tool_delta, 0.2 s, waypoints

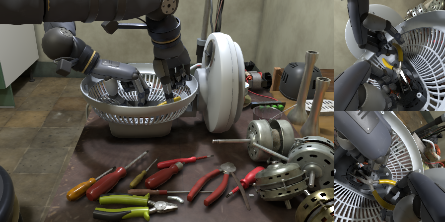R 15 302 647, 18 93 -33, 7 33 94, 11, tips 15 29 125, 15 65 126, 6 44 73, -10 40 65, -21 39 59. L -72 347 703, 32 95 4, -94 32 -8, 5, tips 14 -38 122, 24 -57 124, 6 -59 124, -10 -41 61, -21 -41 55. Camera 396, 1 45 89, 100 -2 0

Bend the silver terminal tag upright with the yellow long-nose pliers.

R499501500500500500500t500500500i500500500m500500500r500500499l500500500 L499503509499500500498t501499501i500499500m500503500r500500500l500501500
